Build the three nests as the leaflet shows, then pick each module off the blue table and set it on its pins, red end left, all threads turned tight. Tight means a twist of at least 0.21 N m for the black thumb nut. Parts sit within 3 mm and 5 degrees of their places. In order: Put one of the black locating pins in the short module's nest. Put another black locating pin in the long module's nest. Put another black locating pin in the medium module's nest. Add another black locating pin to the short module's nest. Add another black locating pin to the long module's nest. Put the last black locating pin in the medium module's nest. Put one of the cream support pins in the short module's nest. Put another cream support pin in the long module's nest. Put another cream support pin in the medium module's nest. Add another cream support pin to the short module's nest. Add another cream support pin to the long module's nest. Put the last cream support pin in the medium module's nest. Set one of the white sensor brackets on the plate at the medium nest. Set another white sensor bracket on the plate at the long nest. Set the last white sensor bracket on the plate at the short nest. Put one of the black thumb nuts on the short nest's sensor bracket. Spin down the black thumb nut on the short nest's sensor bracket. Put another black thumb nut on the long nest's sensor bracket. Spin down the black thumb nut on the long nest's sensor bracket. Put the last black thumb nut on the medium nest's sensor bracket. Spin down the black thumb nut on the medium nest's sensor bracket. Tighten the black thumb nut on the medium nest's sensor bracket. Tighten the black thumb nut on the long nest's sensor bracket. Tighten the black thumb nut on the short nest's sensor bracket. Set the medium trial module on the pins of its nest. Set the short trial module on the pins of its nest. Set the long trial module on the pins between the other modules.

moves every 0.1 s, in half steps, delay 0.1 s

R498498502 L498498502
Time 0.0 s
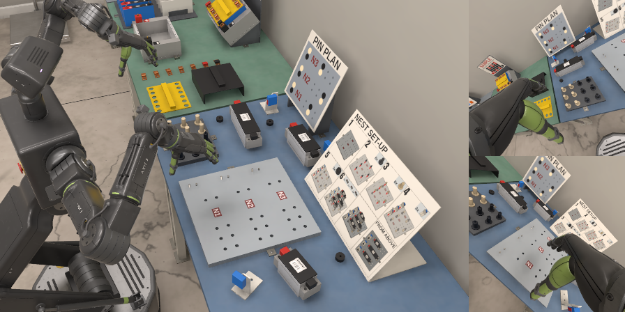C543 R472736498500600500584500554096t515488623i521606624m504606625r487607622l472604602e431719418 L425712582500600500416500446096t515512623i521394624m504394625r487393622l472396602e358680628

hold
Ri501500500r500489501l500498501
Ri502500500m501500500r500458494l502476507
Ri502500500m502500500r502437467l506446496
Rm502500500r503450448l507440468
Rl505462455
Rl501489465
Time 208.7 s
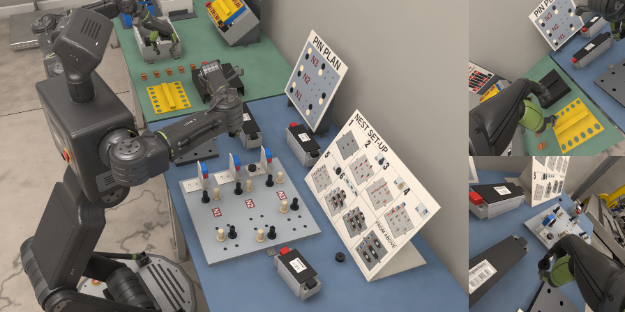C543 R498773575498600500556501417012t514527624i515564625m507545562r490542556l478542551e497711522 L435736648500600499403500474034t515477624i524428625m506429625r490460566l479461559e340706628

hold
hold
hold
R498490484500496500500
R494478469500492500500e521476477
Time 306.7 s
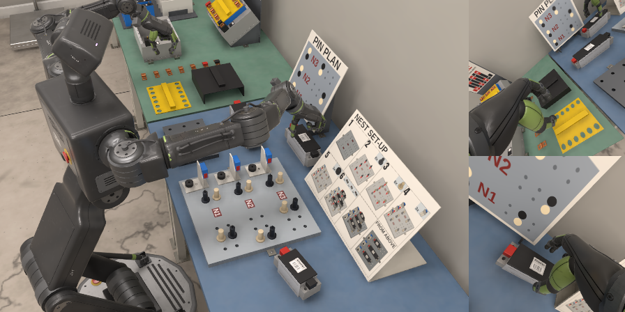C543 R561772575498600500592502538078t515500624i524593626m506593626r490540566l479539559e513701495 L435736647500600500403500474034t515477624i524428625m506429625r490460566l479461559e340706628

hold
hold
hold
R498510498
R494522501502500500500
R494534501
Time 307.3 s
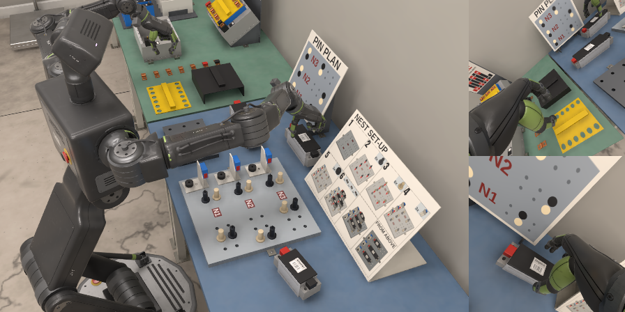C543 R561773575499600500592501538078t515500624i524593626m506593626r490540566l479539559e513701495 L435736647500600500403500474034t515477624i524428625m506429625r490460566l479461559e340706628

R496542499
R500538498
R499526496
R499510496
hold
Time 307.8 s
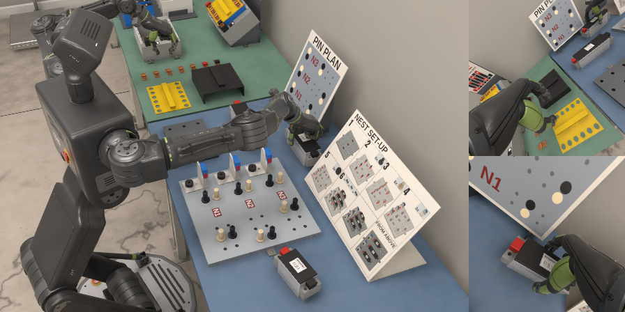C543 R560782576499600501592501539078t515500624i524593626m506593626r490540566l479539559e512706497 L435736647500600500403500474034t515477624i524428625m506429625r490460566l479461559e340706628

hold
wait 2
Rt500506500i500495500m500495500
R499500496
Rt500506500
Rt500506500i500495500m500495500
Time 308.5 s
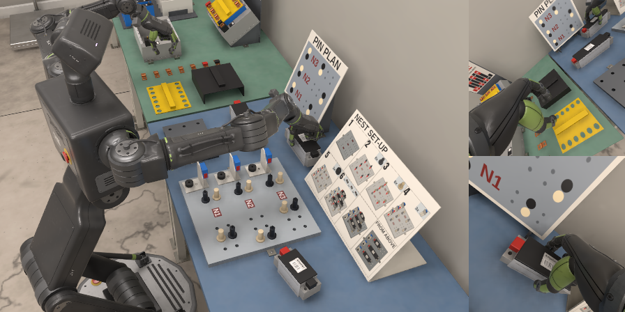C543 R560783576499600501592501538069t515505624i524589626m506589626r490540566l479539559e512707497 L435736647500600500403500474034t515477624i524428625m506429625r490460566l479461559e340706628

Rt500505500m500495500
Rt500505500i500495500m500495500
Rt500505500i500495500m500495500
Ri500495500m500495500
Rt500499500i500495500m500494500
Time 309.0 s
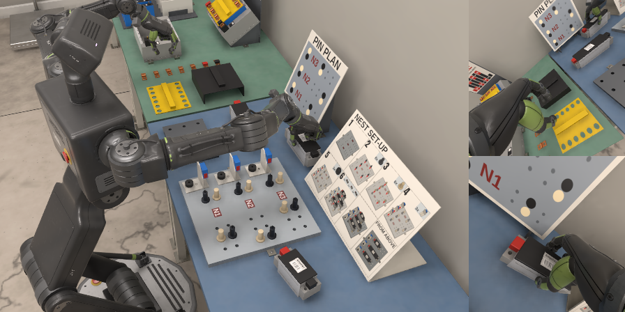C543 R560783576499600501592501538056t515512624i524582626m506582626r490540566l479539559e512707497 L435736647500600500403500474034t515477624i524428625m506429625r490460566l479461559e340706628

Rt500506500i499497500m500497499
Rt501520498i499492499m500492498r500501498l500501498
Rt502533494i498487498m500486496r500500497l501500497
R499494496t503534492i499485498m500484496r500500497l501500497
R500492498t503534491i499482497m500482495r500500497l501501498
R500486498r500500497l501500498
